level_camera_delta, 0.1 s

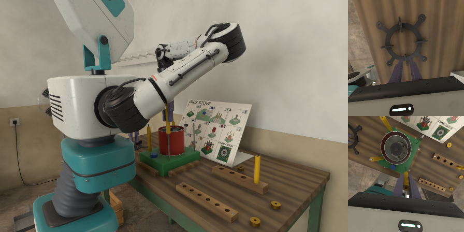R -30 162 816, 0 100 0, 81 0 -58, 16. L -238 344 1110, 0 100 0, 76 0 65, 24. Base. Camera 398, -1 18 98, 100 3 0

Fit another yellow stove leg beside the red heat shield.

R500509500500500500484 L500500500 B500500500
